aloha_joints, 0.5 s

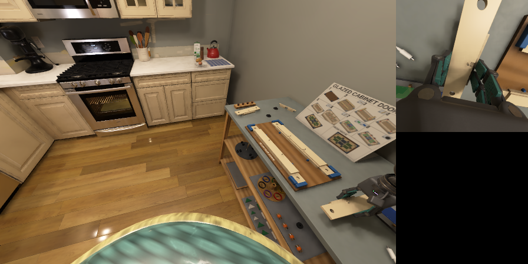R joints 165 41 -18 129 -61 -36 -97, 493 -483 68, 1 0 -100, 86 50 0, 51. Torso joints 624. Base. Camera 128 25 618, 69 23 -68, 32 -95 0
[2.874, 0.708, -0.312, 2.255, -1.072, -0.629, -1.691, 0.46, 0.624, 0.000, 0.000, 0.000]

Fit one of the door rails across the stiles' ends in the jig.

[2.698, 0.660, -0.048, 2.089, -0.943, -0.725, -1.707, 0.35, 0.624, 0.000, 0.000, 0.000]
